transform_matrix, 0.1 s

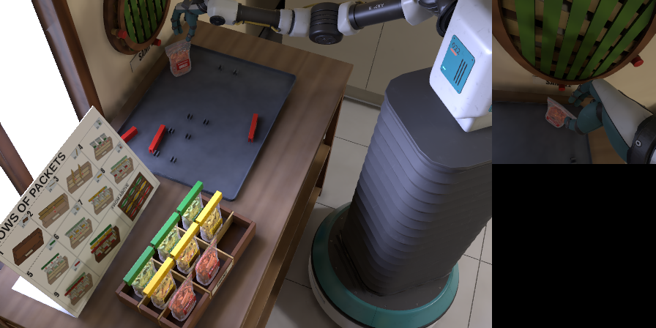R 571 -607 954, 24 10 -97, 43 -90 1, 31, tips 15 24 124, 24 69 125, 6 69 125, -10 40 66, -22 39 59. Base. Camera 792 656 2044, -19 -55 -82, -95 32 0
matrix: 0.872 0.426 0.240 0.571 0.415 -0.905 0.098 -0.607 0.259 0.014 -0.966 0.954; gripper: 0.031; thumb: 0.015 0.024 0.124; index: 0.024 0.069 0.125; middle: 0.006 0.069 0.125; ring: -0.010 0.040 0.066; little: -0.022 0.039 0.059
base: 0.000 0.000 0.000

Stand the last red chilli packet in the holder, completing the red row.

matrix: 0.872 0.426 0.240 0.571 0.415 -0.905 0.098 -0.607 0.259 0.014 -0.966 0.937; thumb: 0.015 0.023 0.124; index: 0.024 0.069 0.126; ring: -0.010 0.040 0.067; little: -0.021 0.039 0.060
base: 0.000 0.000 -0.001
